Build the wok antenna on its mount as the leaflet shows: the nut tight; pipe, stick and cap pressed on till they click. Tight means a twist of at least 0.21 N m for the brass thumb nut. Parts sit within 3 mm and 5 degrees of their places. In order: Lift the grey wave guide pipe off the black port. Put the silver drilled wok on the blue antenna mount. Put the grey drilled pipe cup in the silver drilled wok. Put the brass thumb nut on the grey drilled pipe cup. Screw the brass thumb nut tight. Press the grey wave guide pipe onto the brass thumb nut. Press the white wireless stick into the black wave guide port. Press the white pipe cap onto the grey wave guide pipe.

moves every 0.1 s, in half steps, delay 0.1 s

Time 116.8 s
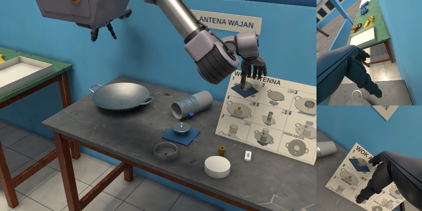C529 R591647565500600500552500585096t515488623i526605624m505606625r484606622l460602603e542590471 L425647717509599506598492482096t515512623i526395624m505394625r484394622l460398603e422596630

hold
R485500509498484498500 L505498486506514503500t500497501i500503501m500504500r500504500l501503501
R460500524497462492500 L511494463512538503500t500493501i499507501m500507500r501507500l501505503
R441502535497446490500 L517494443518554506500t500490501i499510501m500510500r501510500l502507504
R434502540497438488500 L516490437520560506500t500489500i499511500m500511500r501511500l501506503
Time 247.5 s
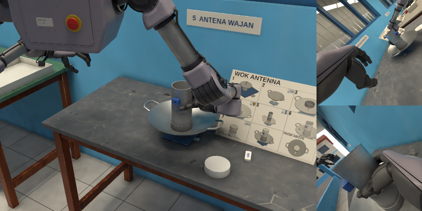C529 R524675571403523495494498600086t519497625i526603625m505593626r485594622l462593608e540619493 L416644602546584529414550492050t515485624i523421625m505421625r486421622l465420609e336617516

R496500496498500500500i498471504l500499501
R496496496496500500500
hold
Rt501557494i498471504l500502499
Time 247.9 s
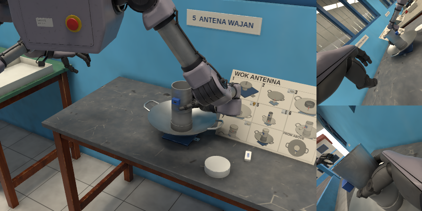C529 R524675571403524495495500600086t518497625i526603625m505593626r485595622l462592608e541619492 L415644602546584529414550492050t515485624i523421625m505421625r486421622l465420609e336617517

hold
Rt503557494i498471504r500494501
R500500498500500500500
Rt504557494r500492501
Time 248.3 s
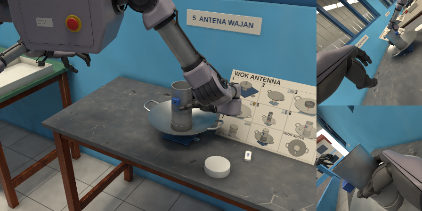C529 R524675571403524495495501600086t518497625i526603625m505593626r485595622l462594607e541619492 L415644602546584529414550492050t515485624i523421625m505421625r486421622l465420609e336617517

hold
Rt506557494
R500500498500500500500
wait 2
Rt506557493r500493500
Rt505546497i498477504m500488499r500494500
R498500496t502518502i499492502m500496500r500498500
R497502494498500500500t500499500i500501500m500501500r500501500
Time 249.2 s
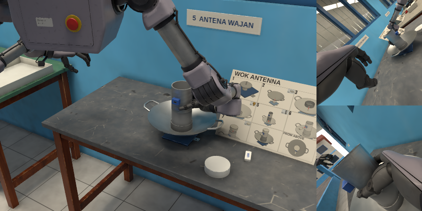C529 R524675571403523495495500600086t518497625i526603625m505593626r485595622l462594607e541619492 L415644602546584529414550492050t515485624i523421625m505421625r486421622l465420609e336617517

Rl500501500
Rr500501500
Rt500500501i500499500m500501500l500501500
Rt500499500m500502500r500502501l499502499
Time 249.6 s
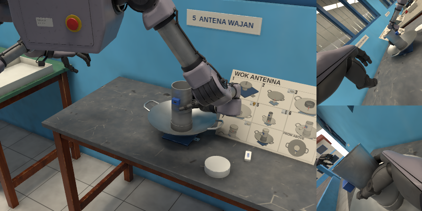C529 R524675571403523495495501600092t518494624i526606624m505596626r485597621l462595607e541619491 L415644602546584529414550492050t515485624i523421625m505421625r486421622l465420609e336617517

Rt499495499m500508500r499507501l499505498
R498500496t498495499m500511500r499508500
R504498496m500508500l499504498
R514494495t498498499l499504498
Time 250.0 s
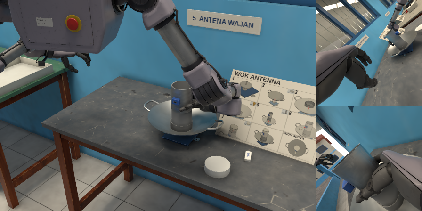C529 R525675571403523495495501600096t516487623i526605624m505606626r484605622l461600604e541618492 L415644602546584529414550492050t515485624i523421625m505421625r486421622l465420609e336617517

R530488497t498499499
R550480499t499500500l500501499
R574470499t500501501i500501500
R588462500i500504499
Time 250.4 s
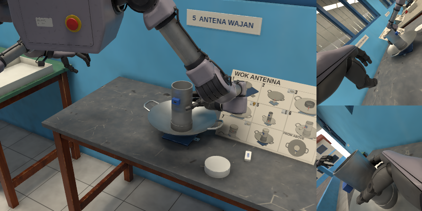C529 R534671570403523495495501600096t515486622i525601626m505607626r484606622l460602603e546615494 L415644602546584529414550492050t515485624i523421625m505421625r486421622l465420609e336617517

R566470502l500499501
R526488502l500498501
R500500500l500499501
Rl500501500
